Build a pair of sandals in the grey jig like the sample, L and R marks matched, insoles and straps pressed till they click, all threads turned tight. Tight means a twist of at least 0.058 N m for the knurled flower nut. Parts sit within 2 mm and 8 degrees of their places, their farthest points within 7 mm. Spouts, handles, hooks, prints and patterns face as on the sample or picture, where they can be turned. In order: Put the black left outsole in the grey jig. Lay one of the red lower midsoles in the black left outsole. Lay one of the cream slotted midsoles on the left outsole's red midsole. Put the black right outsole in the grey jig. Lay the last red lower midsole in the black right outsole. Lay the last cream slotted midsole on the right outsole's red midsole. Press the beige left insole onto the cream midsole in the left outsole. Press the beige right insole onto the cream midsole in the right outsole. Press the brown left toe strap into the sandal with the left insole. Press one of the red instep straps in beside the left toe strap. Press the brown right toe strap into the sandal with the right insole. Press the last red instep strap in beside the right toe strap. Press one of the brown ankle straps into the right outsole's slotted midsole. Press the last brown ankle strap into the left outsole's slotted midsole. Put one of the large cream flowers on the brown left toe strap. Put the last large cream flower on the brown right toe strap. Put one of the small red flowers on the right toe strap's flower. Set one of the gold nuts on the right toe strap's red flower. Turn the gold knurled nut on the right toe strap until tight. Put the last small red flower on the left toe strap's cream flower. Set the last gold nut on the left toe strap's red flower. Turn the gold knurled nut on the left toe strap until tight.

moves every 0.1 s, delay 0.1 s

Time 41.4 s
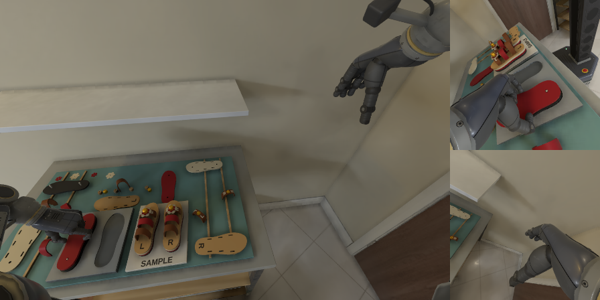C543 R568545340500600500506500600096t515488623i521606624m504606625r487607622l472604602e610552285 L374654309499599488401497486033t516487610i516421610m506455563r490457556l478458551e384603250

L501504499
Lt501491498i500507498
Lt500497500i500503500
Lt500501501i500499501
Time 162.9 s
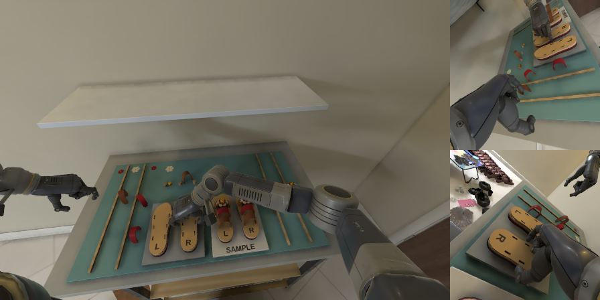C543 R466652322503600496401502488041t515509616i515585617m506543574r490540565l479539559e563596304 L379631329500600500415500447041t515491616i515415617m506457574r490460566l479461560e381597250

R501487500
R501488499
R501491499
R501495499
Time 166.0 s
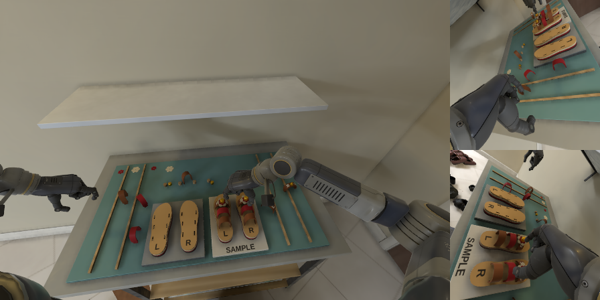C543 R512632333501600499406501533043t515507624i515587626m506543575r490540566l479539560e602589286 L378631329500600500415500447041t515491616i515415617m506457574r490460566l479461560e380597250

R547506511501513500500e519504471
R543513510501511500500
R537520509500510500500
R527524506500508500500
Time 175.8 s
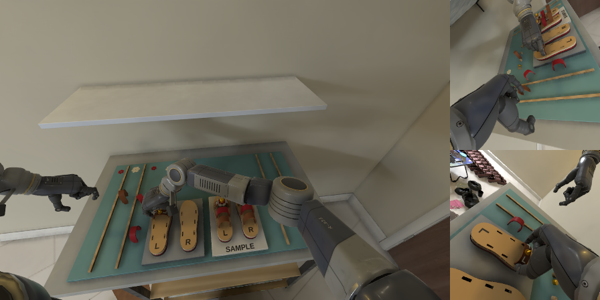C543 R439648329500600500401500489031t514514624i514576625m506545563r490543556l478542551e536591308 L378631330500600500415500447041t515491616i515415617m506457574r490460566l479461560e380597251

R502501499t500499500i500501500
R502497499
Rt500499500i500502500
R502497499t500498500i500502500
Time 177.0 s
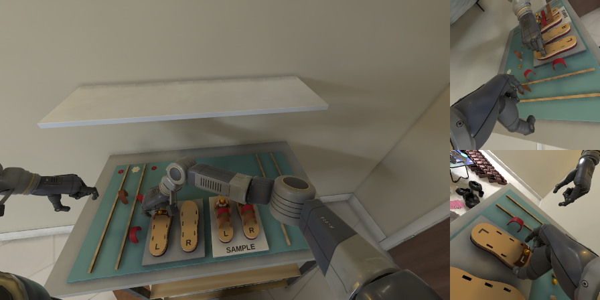C543 R440647328500600499401500489043t515507624i515586625m506544574r490539563l478539557e538590307 L379631329500600500415500447041t515491616i515415617m506457574r490460566l479461560e381597250

Rl501500501
Rr500501501
Rr500501501
R501496499e499495502
R501491498t500504500i500497500
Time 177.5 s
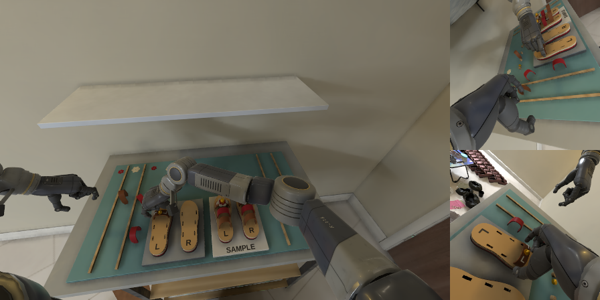C543 R440647328500600499401500489043t515507624i515586625m506544574r490540565l479540559e538590307 L379631329500600500415500447041t515491616i515415617m506457574r490460566l479461560e381597250

R501484499500501500500t500509500i501491500m500500499
R500480498500503500500t500503500i500497500m500499500
R498478497500506500500m500500501
R497480496500510500500m500500501
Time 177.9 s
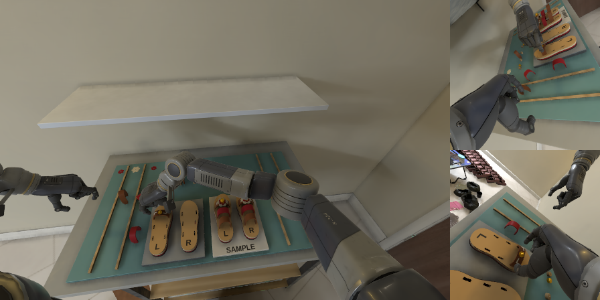C543 R440640328500600499400500492035t515512624i515581625m506543574r490540566l479540559e539587309 L379631329500600500415500447041t515491616i515415617m506457574r490460566l479461560e381597250

R495485495501514500500
R493490494501517500500e499487504
R492494493500518500500
R493495494500518500500
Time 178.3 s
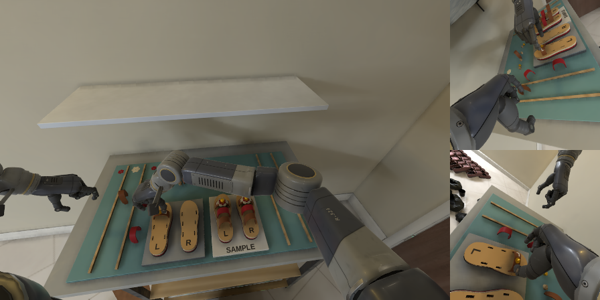C543 R437634326500600500401500514037t515511624i515582625m506543575r490540566l479540559e540582310 L379631329500600500415500447041t515491616i515415617m506457574r490460566l479461560e381597250

R493498493500519500500
R493500493500519500500
R492502493500519500500
R493504494501519500500
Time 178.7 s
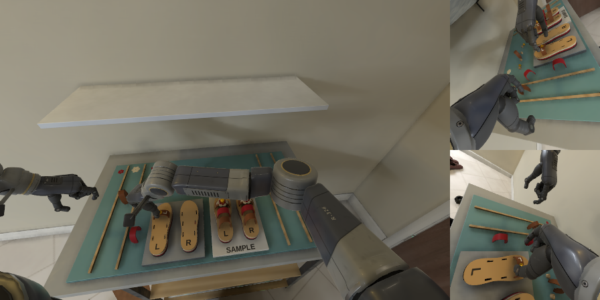C543 R434634324500600499409501541037t515511624i515582625m506543575r490540566l479540559e537579311 L379631329500600500415500447041t515491616i515415617m506457574r490460566l479461560e381597250

R492504493501519500500
R493504493500519500500e482498495
R493504493500519500500
R493504494500518500500
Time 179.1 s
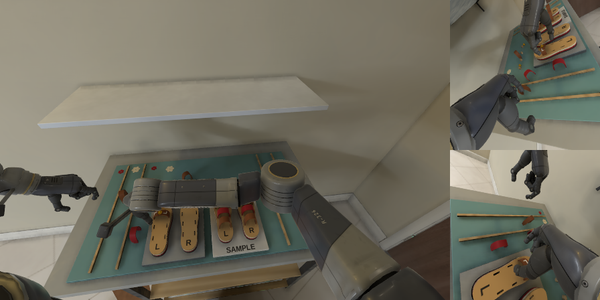C543 R430636321501600500424501565037t515511624i515582625m506543575r490540566l479540559e530579309 L379631329500600500415500447041t515491616i515415617m506457574r490460566l479461560e381597250

R492504493500518500500
R492504493501519500500
R493504493501519500500
R493504494500519500500e477498488
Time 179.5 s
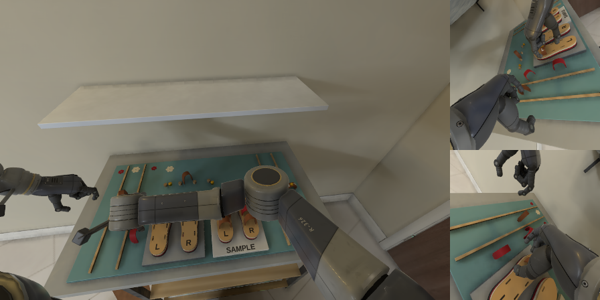C543 R426639319501600500444500583037t515511624i515582625m506543575r490540566l479540559e521580305 L379631329500600500415500447041t515491616i515415617m506457574r490460566l479461560e381597250

R493503494500519500500
R493503493501518500500
R493504493501518500500
R493505494500517500500
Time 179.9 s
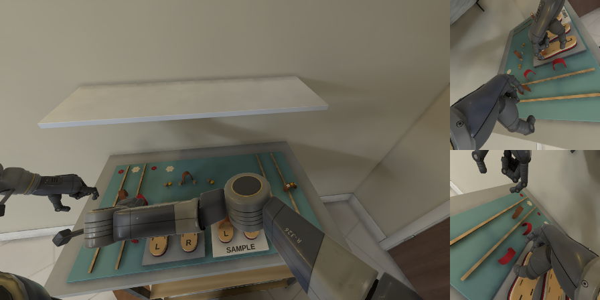C543 R423640317500600500470500595037t515511624i515582625m506543575r490540566l479540559e511580300 L379631329500600500415500447041t515491616i515415617m506457574r490460566l479461560e381597250

R495506495500514500500
R497508496500510500500
R499507497501506500500
R500505498
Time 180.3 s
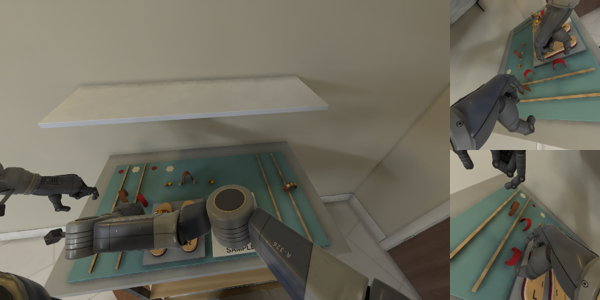C543 R420644315501600500488501599037t515511624i515582625m506543575r490540566l479540559e502581293 L379631330500600500415500447041t515491616i515415617m506457574r490460566l479461560e381597250

hold
R501500499500500501500
hold
hold
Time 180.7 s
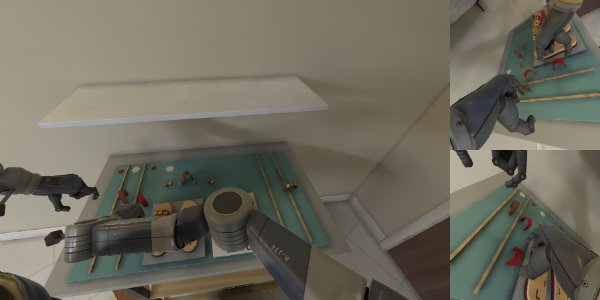C543 R420645315500600500490500599037t515511624i515582625m506543575r490540566l479540559e501581292 L379631330500600500415500447041t515491616i515415617m506457574r490460566l479461560e381597250

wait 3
R501503499
R501506499
R501512499
R501516499500501500500
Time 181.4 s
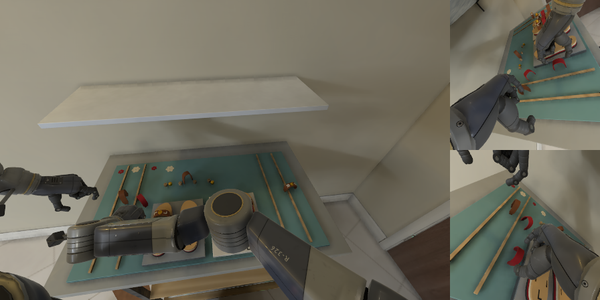C543 R420647315500600500489500599037t515511624i515582625m506543575r490540566l479540559e501582291 L379631330500600500415500447041t515491616i515415617m506457574r490460566l479461560e381597250

R501517499
R501514499500500500500t500505500i500496500
R501509499t500506500i500495500
R501505499i500495500
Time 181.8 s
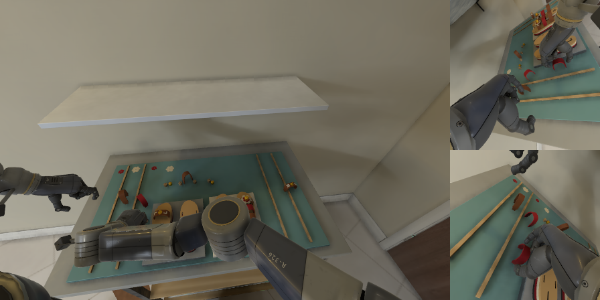C543 R420654315500600500490500600034t515513624i515580625m506543575r490540566l479540559e500585289 L379631330500600500415500447041t515491616i515415617m506457574r490460566l479461560e381597250

R501502499t500504500i500495500
Rt500503500i500496500
Rt500503500i500496500
Rm500500499
Rt500510499i501490499m500500497r500500498l500500498
Rt501517497i502484497r500500497
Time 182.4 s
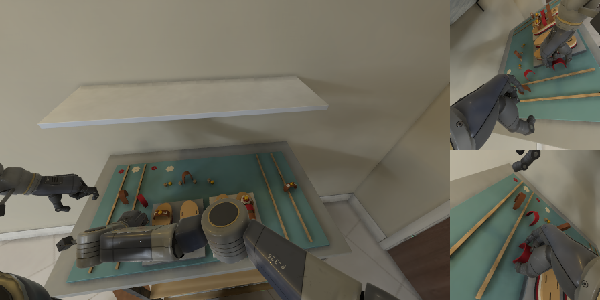C543 R420655315500600500490500600027t515517624i515575625m506543574r490540566l479540559e500586288 L379631330500600500415500447041t515491616i515415617m506457574r490460566l479461560e381597250

Rt501518496i502483496m500500497r500500497l500500497
R501498499t501520496i502481496m500500497r500500497
R502495499m500500497r500500497l501501498e497496501
R502490499500498500500m500500497r500500497l501501498e501493505
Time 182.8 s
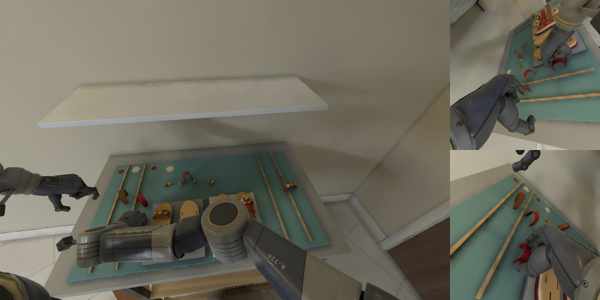C543 R420655315500600500490500600025t515519624i515574625m506543570r490540562l479540556e500586288 L379631330500600500415500447041t515491616i515415617m506457574r490460566l479461560e381597250

R503487499500496500500t502519496m500500497r500500497l500501498
R505484500500493500500
R507482500500489500500m500500497r500501498l500500498
R508484501500485500500
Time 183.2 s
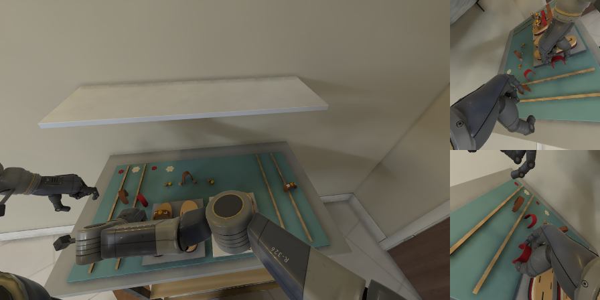C543 R421650315500600500484500599024t515519624i515573625m506544567r490540559l479541554e503584292 L379631330500600500415500447041t515491616i515415617m506457574r490460566l479461560e381597250

R509486501500483500500m500500497r500501498l500501498
R510487501500482500500
R510488501500481500500e523494517
R510490501500481500500t501519496m500502499r499502499e522494515
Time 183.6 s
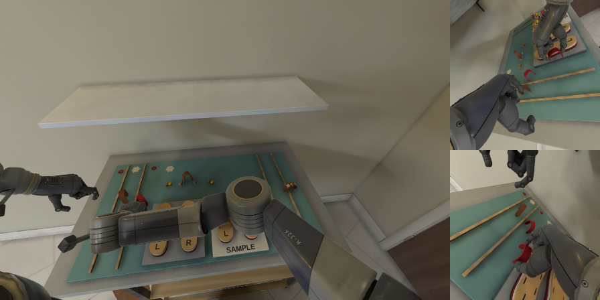C543 R424643316500600500461500592024t515519624i515573625m506544563r490541557l478542551e513582300 L379631329500600500415500447041t515491616i515415617m506457574r490460566l479461560e381597250

R509491501499482500500e523495513
R509493500499482500500
R510494501500481500500
R510495501500481500500
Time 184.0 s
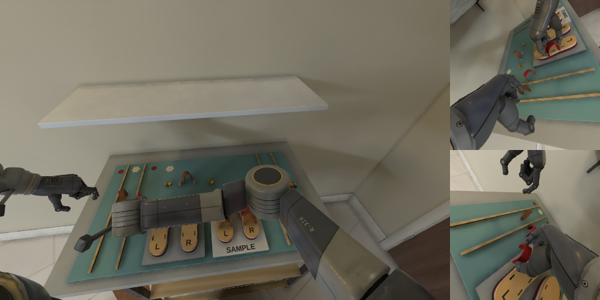C543 R428640317501600500437500577025t515519624i515573625m506545562r490543556l478542551e523580306 L379631329500600500415500447041t515491616i515415617m506457574r490460566l479461560e381597250

R510495501500482500500
R510495501500482500500
R510494501500482500500e517496506
R509494501499481500500e516495505
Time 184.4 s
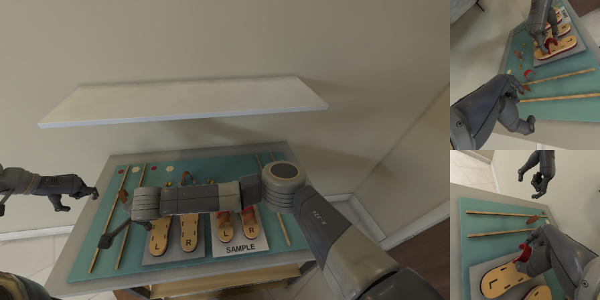C543 R432638318501600500418500557025t515519624i515573625m506545562r490543556l478542551e532580309 L379631329500600500415500447041t515491616i515415617m506457574r490460566l479461560e381597250

R509495501499481500500e514499503
R510496501500481501500e513502502
R510498501500481500500e512501502
R510500501500482500500
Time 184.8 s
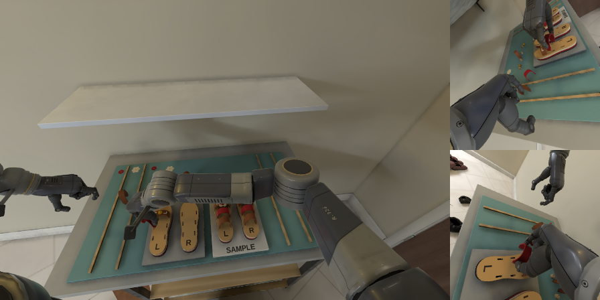C543 R436636318500600500405500531025t515519624i515573625m506545562r490543556l478542551e539579311 L379631329500600500415500447041t515491616i515415617m506457574r490460566l479461560e381597250

R509502501500482500500
R509505500500482500500
R509508500500483500500
R508510500500486501500
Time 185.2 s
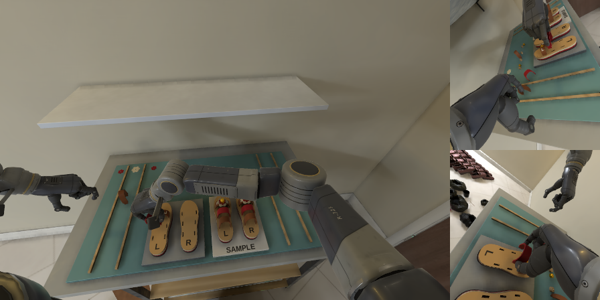C543 R439637319500600500400500505025t515519624i515573625m506545562r490543556l478542551e542581311 L379631329500600500415500447041t515491616i515415617m506457574r490460566l479461560e381597250

R506511500500490501500
R504509499500494500500
R502506499
R501503499
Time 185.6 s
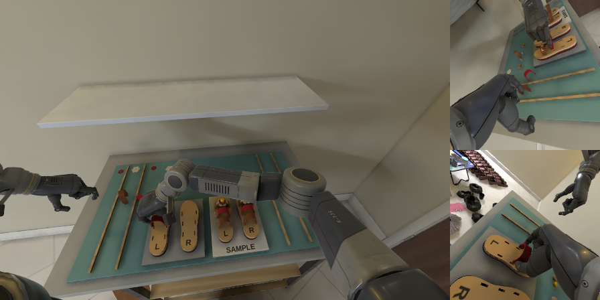C543 R441641319500600500401500489025t515519624i515573625m506545562r490543556l478542551e543586310 L379631329500600500415500447041t515491616i515415617m506457574r490460566l479461560e381597250

hold
hold
hold
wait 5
R501498499501499500500
